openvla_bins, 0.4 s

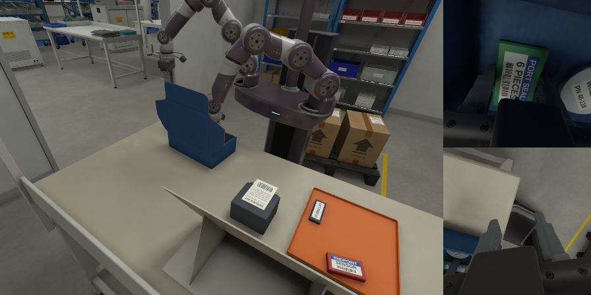R -276 -340 1176, -4 83 56, 11 -56 82, 48. L -44 12 1005, -5 83 56, -79 -38 48, 58. Base. Camera 592, 4 -83 -56

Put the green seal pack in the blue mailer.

128 128 128 128 128 128 131 127 128 128 127 128 128 191 128 128 128
